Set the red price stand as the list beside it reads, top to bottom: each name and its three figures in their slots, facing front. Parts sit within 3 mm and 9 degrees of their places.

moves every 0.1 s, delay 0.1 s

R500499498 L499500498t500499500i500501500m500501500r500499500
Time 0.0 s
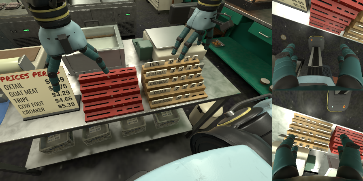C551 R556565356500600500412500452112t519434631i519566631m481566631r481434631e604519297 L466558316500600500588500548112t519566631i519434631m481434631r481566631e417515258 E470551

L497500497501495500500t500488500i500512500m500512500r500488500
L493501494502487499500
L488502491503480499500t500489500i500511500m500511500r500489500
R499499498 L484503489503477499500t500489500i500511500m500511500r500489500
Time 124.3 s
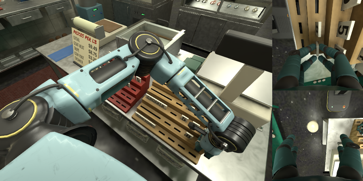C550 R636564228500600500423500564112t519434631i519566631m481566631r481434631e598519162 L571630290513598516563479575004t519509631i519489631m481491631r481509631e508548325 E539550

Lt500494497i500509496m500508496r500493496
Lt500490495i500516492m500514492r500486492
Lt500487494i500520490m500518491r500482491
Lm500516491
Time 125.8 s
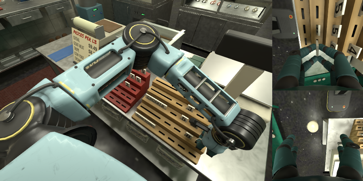C550 R636564228500600500423500564112t519434631i519566631m481566631r481434631e597519162 L568619289513598516563479575000t519507630i519491631m481494630r481505630e504542327 E539550

L450479541500500504500
L448488548500500504500
L448494550500499504500
L448497552500499504500e439496519
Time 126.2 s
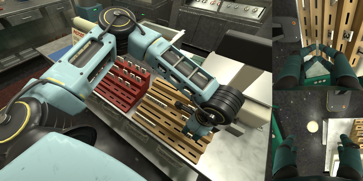C550 R636564228500600500423500564112t519434631i519566631m481566631r481434631e598519162 L552611303510598516563481575000t519507630i519491631m481494630r481505630e484537338 E539550

L448498552500499504500
L448498552500500504500
L448499552500500505500
L448499553
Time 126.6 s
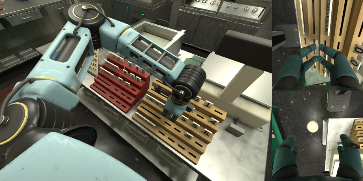C550 R636565228500600500423500564112t519434631i519566631m481566631r481434631e598520162 L537610320506599516564484575000t519507630i519491631m481494630r481505630e463537343 E539550

L449499553501499504500
L449499553501499504500e443507493
L449500552501499504500e447508490
L449502553501500504500e453510488
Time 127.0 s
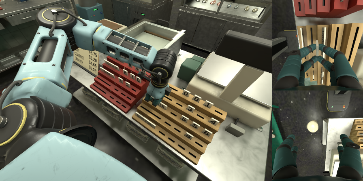C550 R636565228500600500423500564112t519434631i519566631m481566631r481434631e598520162 L523610335503599516564486576000t519507630i519491631m481494630r481505630e449539342 E539550

L451506552500500504500e457511487
L457513549500500504500
L465518543501499504500
L477521531
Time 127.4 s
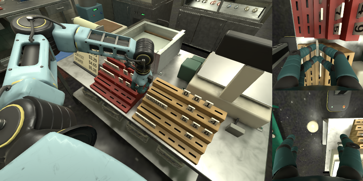C550 R636564228500600500423500564112t519434631i519566631m481566631r481434631e598519162 L508612353499599516564489576000t519507630i519491631m481494630r481505630e433543338 E539550

L487520520
L495514510
hold
hold
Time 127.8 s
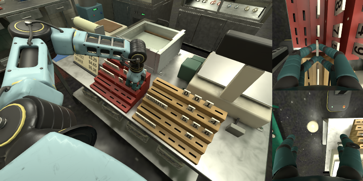C550 R636564228500600500423500564112t519434631i519566631m481566631r481434631e598519162 L504618360496599517564489576000t519507630i519491631m481494630r481505630e432545338 E539550

hold
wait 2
L499500500
L499502500499501500500
L499504500499501499500
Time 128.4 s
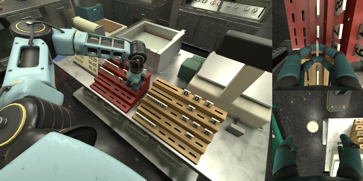C550 R636564228500600500423500564112t519434631i519566631m481566631r481434631e598519162 L503618360496598517564489576000t519507630i519491631m481494630r481505630e432545338 E539550

L500505499
L500506499499501499500
L499506499497501496500
L498506500495501494500
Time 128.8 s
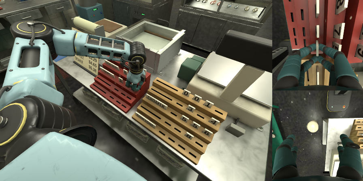C550 R636564228500600500423500564112t519434631i519566631m481566631r481434631e598519162 L504620360497599516565490576000t519507630i519491631m481494630r481505630e432545338 E539550

L497506501493500492500
L496506502493500491500
L496504502495500493500
hold
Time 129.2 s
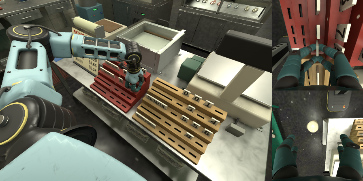C550 R636564228500600500423500564112t519434631i519566631m481566631r481434631e598519162 L503622361505599509564490576000t519507630i519491631m481494630r481505630e429547337 E539550

hold
L499500500
hold
hold
L499499499500500499500t500490495i500517491m500514492r500486492
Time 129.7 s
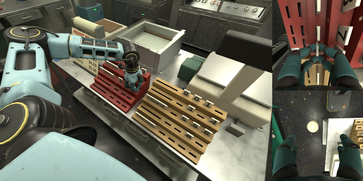C550 R636564228500600500423500564112t519434631i519566631m481566631r481434631e598519162 L503622361508599507564490576000t519507630i519491631m481494630r481505630e428548336 E539550

L499499499501500499500t500496498i500508497m500507497r500493497
L499498499503500497500t500501500i500499500m500499500r500501500
L498495498505500496500t500503500i500497500m500497500r500503500
L498489498505500496500t500504500i500495500m500496500r500505500
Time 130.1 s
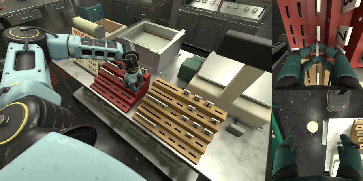C550 R636564228500600500423500564112t519434631i519566631m481566631r481434631e598519162 L503622361509599509564487576003t519509631i519489631m481493630r481506630e426548335 E539550

L498484496t500506500i500494500m500493500r500507500
L500483485t500506500r500507500
L503485471501500499500t500501500i500501500m500497501r500503501
L509494454501500500500
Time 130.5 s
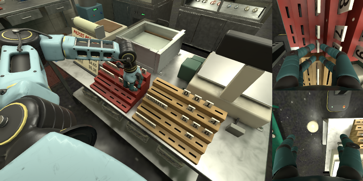C550 R636564228500600500423500564112t519434631i519566631m481566631r481434631e598519162 L503618359513598512563482575015t519515631i519484631m481487630r481513630e423548333 E539550

L514504441501500500500e508496505
L519514433501500500500
L521520432501500499500
L521526437501500499500
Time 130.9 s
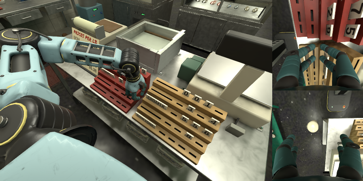C550 R636565228500600500423500564112t519434631i519566631m481566631r481434631e598519162 L507618344513598514563481575010t519513630i519487631m481487631r481513631e425548334 E539550

L520528445501500499500
L516527461
L511523476
L505515488e516501506
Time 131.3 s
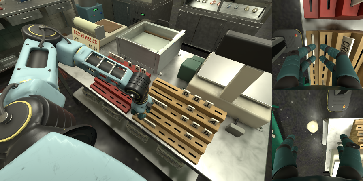C550 R636565228500600500423500564112t519434631i519566631m481566631r481434631e598519162 L513628325513598516563479575010t519513630i519487631m481487631r481513631e439549341 E539550

Le509501502
hold
hold
hold
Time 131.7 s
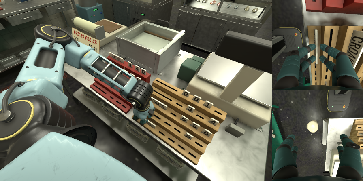C550 R636565228500600500423500564112t519434631i519566631m481566631r481434631e598520162 L514631323513598516563479575010t519513630i519487631m481487631r481513631e441549341 E539550

hold
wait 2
L498500500
hold
hold
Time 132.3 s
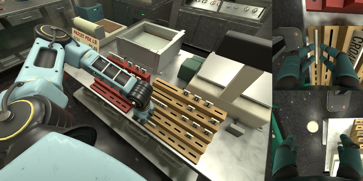C550 R636565228500600500423500564112t519434631i519566631m481566631r481434631e598519162 L514631323513598516563479575010t519513630i519487631m481487631r481513631e441549341 E539550

hold
L499507499501499500500
L499515499
L499521499
L499522499
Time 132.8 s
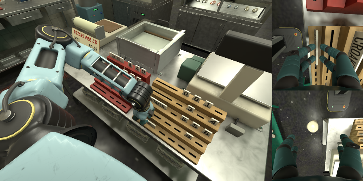C550 R636565228500600500423500564112t519434631i519566631m481566631r481434631e598519162 L514633323513598516562479575010t519513630i519487631m481487631r481513631e442550342 E539550

L499516499
hold
L499503499500500500500
Lt500497501i500504500m500505500r500495500
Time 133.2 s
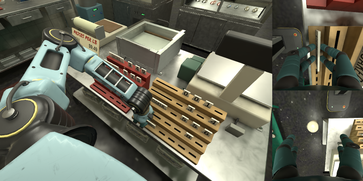C550 R636565228500600500423500564112t519434631i519566631m481566631r481434631e598519162 L514639323513598517562479575009t519513630i519487631m481487631r481512631e444553342 E539550

hold
Lt500496500i500504500m500505500
Lt500495500i500504500m500501500r500499500
Lt500498499i500503499m500504498r500496498
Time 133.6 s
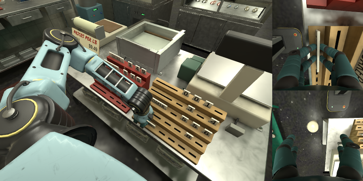C550 R636565228500600500423500564112t519434631i519566631m481566631r481434631e598519162 L514639323513598516562479575004t519510631i519490631m481490631r481510631e444553342 E539550

Lt500494497i500510496m500511495r500489495
Lt500489494i500517491m500519491r500482491
Lt500488494i500519490m500520490r500480490
hold
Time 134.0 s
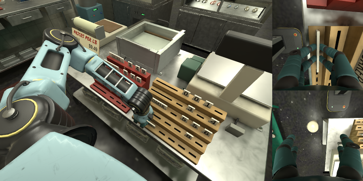C550 R636565228500600500423500564112t519434631i519566631m481566631r481434631e598519162 L514639323513598516562479575001t519508631i519491631m481491631r481508631e444553342 E539550

hold
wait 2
L499497499
L498487498
Re500499501 L496474498e490488497
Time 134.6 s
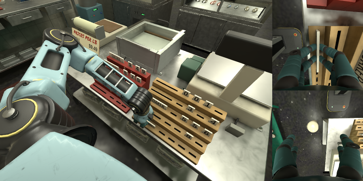C550 R636565228500600500423500564112t519434631i519566631m481566631r481434631e598519162 L514638323513598516562479575001t519508630i519491631m481491631r481508631e443552342 E539550

L488466501e477485493
L478465507500500501500e464487487
L465471520
L456478533499500502500
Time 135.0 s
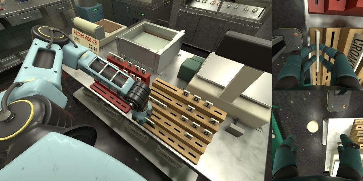C550 R636565228500600500423500564112t519434631i519566631m481566631r481434631e598519162 L511630323513598516562479575000t519508630i519491631m481491631r481508631e437549340 E539550

L450484545499500502500
L447490552499500502500
L446493555499500503500
L446495556499500503500
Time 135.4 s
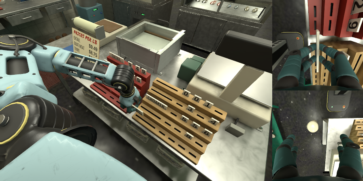C550 R636565228500600500423500564112t519434631i519566631m481566631r481434631e598519162 L498624336511598515563481576000t519508630i519491631m481491631r481508631e417552329 E539550

L447496556499499503500
L446496556499499503500
L446496556
L446496556500500503500
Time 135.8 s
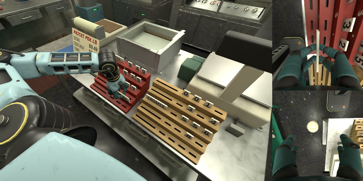C550 R636565228500600500423500564112t519434631i519566631m481566631r481434631e598519162 L482622354509599514563484576000t519508630i519491631m481491631r481508631e407556318 E539550

L446496557500500503500
L447497556
L451501554500500502500
L458506549500499502500
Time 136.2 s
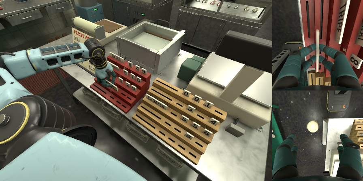C550 R636565228500600500423500564112t519434631i519566631m481566631r481434631e598519162 L464621374507599512563486576000t519508630i519491631m481491631r481508631e405556316 E539550

L469511537
L481512526
L490510514501500502500
hold
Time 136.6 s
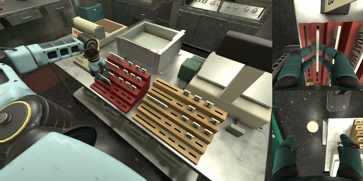C550 R636565228500600500423500564112t519434631i519566631m481566631r481434631e598519162 L455624385505599511563488577000t519508630i519491631m481491631r481508631e407555318 E539550

hold
hold
Lt500490496i500519490m500520490r500482491
hold
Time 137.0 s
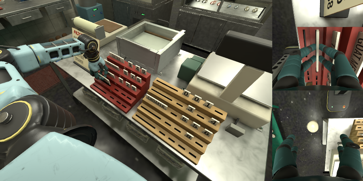C550 R636565228500600500423500564112t519434631i519566631m481566631r481434631e598519162 L454625387504599512563488576000t519508630i519491631m481491631r481508631e408555320 E539550

hold
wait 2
L501499498
hold
hold
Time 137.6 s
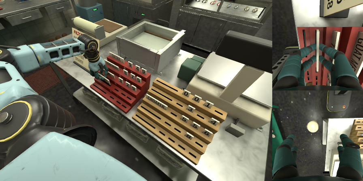C550 R636565228500600500423500564112t519434631i519566631m481566631r481434631e598519162 L454625387504599512563488576000t519508630i519492630m481492631r481508631e408555320 E539550

hold
hold
L499500499499500500500
L499502499498500500500
L498505499
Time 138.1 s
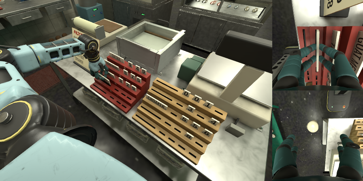C550 R636565228500600500423500564112t519434631i519566631m481566631r481434631e598519162 L454626387504599511563489577000t519508630i519492630m481492631r481508631e408554320 E539550

L499506498498500500500
L500506498
L501506498
L500507498499500499500
